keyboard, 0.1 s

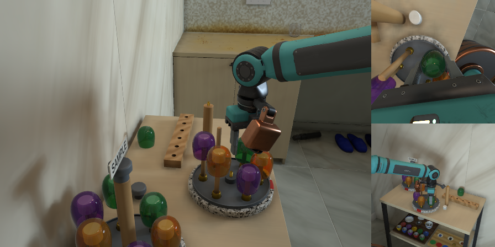R 161 448 696, 0 100 0, 96 0 28, 56. Camera 1316, 0 47 88, 100 0 0

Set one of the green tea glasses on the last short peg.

> z11
